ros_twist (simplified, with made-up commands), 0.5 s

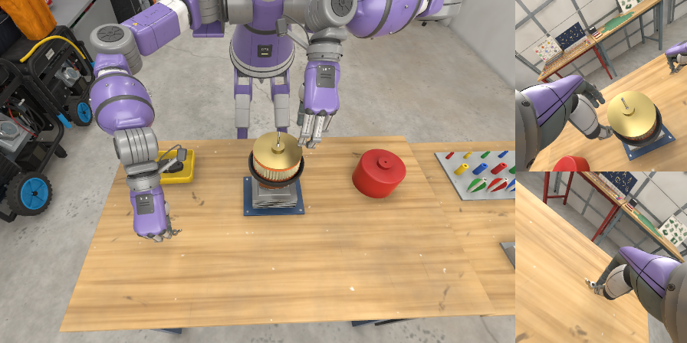R 706 -258 66, 1 0 -100, 99 11 1, 0, tips 15 39 124, 16 52 126, 6 44 63, -10 42 56. L 565 53 255, 2 -9 -100, -100 0 -2, 50, tips 15 -14 124, 24 -79 125, 6 -79 125, -10 -40 66. Base. Camera 939 -57 631, -59 2 -81, 3 100 1

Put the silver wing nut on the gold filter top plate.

right_twist: {linear: {x: -0.080, y: 0.152, z: 0.152}, angular: {x: 0.00, y: -0.03, z: -0.06}}
right_gripper: {position: 0.001}
right_thumb: {thumb_x: 0.000, thumb_y: 0.000, thumb_z: 0.000}
right_index: {index_x: 0.000, index_y: 0.000, index_z: 0.000}
right_middle: {middle_x: 0.000, middle_y: 0.000, middle_z: 0.000}
right_ring: {ring_x: 0.000, ring_y: 0.000, ring_z: 0.000}
left_twist: {linear: {x: -0.036, y: 0.196, z: -0.093}, angular: {x: 0.06, y: 0.02, z: 0.00}}
left_gripper: {position: 0.050}
left_thumb: {thumb_x: 0.000, thumb_y: 0.000, thumb_z: 0.000}
left_index: {index_x: 0.000, index_y: 0.000, index_z: 0.000}
left_middle: {middle_x: 0.000, middle_y: 0.000, middle_z: 0.000}
left_ring: {ring_x: 0.000, ring_y: 0.000, ring_z: 0.000}
cmd_vel: {linear: {x: 0.000, y: 0.000}, angular: {z: 0.000}}
